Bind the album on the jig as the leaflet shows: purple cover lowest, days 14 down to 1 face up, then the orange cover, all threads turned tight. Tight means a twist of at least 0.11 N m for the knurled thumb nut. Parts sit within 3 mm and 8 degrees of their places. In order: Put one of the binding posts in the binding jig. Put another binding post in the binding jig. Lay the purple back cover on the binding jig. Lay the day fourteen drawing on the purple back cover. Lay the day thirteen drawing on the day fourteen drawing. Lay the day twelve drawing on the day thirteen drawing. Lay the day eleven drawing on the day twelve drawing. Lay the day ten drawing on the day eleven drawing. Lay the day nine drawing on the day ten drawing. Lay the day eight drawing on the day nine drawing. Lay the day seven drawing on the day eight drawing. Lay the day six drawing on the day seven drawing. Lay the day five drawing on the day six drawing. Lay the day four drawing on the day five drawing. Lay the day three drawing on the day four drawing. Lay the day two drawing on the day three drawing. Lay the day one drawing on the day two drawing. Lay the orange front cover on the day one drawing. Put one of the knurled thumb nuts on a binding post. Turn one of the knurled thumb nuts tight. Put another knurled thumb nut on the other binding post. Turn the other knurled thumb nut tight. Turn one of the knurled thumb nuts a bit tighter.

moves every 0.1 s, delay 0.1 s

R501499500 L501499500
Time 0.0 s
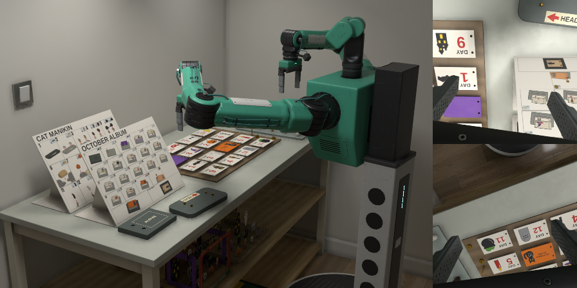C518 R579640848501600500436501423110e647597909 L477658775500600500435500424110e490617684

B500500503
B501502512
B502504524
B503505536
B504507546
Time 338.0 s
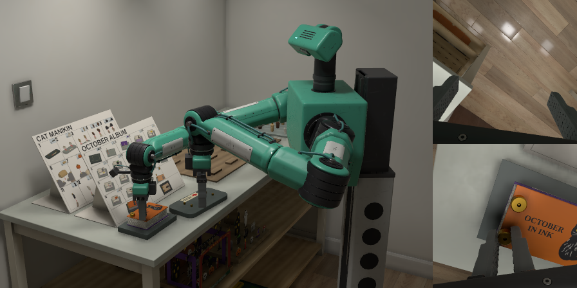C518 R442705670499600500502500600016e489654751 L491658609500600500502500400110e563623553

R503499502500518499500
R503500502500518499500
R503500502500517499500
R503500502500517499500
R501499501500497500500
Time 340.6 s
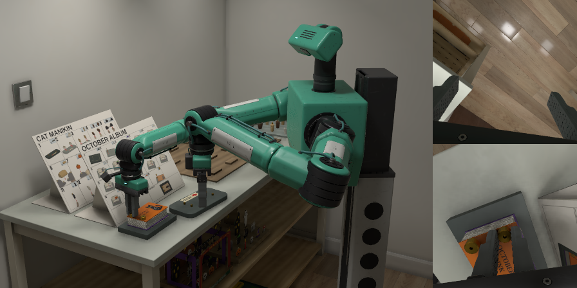C518 R432705676499600500437499578016e488650752 L491658609500600500502500400110e563623553

R502501501499549499500
R502501501500548499500
R501501501500536499500
R501501501500524500500
R501501501500519500500
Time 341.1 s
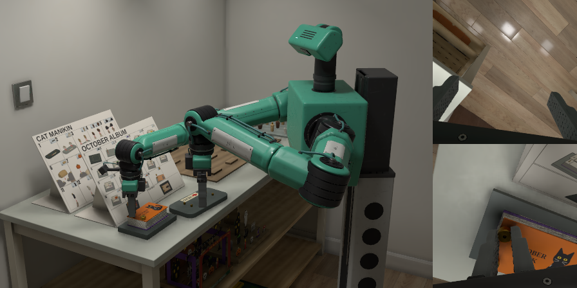C518 R432705676499600501503499600016e489651751 L491658609500600500502500400110e563623553

R501499501500498500500
hold
hold
hold
hold
R501499501500501500511
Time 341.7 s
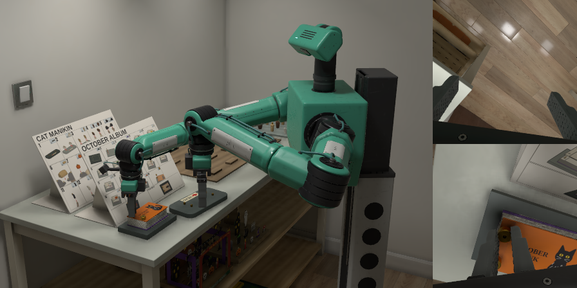C518 R432705676500600501502499600016e488651750 L491658609500600500502500400110e563623553

hold
hold
hold
hold
R501492502
R501483502500500500540
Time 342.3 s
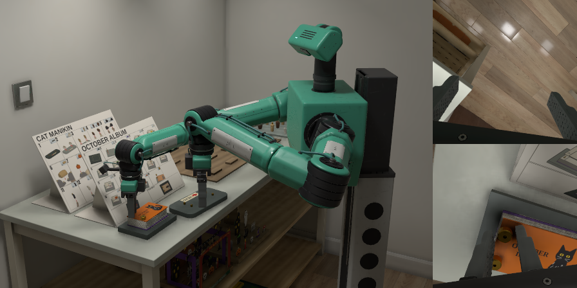C518 R432705676500600501502499600027e489651750 L491658609500600500502500400110e563623553

R501473503500499500540
R500465505500499500540
R498461510500500500529
R497460513
R497466513
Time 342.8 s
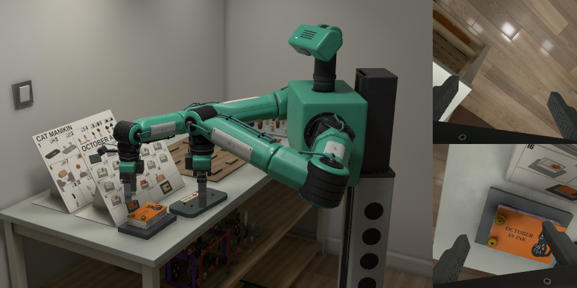C518 R431688679500600501502499600090e487643753 L491658609500600500502500400110e563623553

R498475511
R500484507
R500490504
R501495503
hold
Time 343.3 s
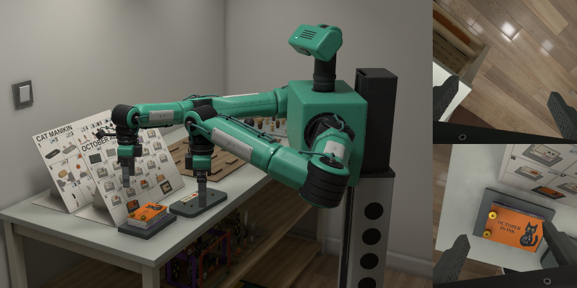C518 R430677682500600501502499600090e486637756 L491658609500600500502500400110e563623553

R501499501
R501499501
hold
hold
hold
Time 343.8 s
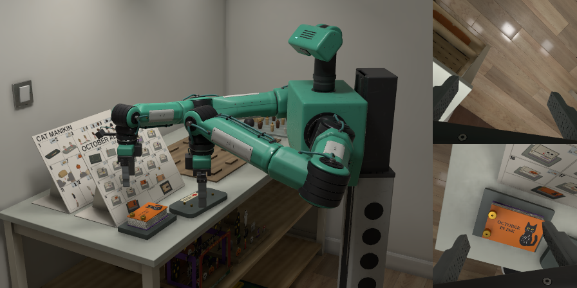C518 R430677682500600501502499600090e486637756 L491658609500600500502500400110e563623553

hold
hold
hold
hold
hold
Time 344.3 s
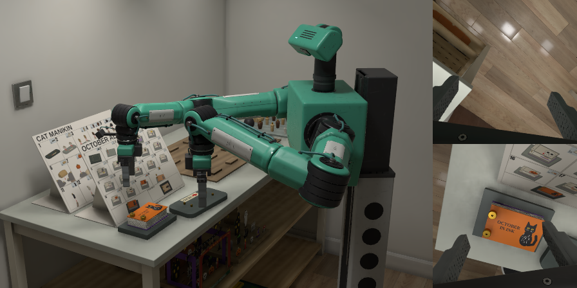C518 R430677683500600501502499600090e486637756 L491658609500600500502500400110e563623553

done
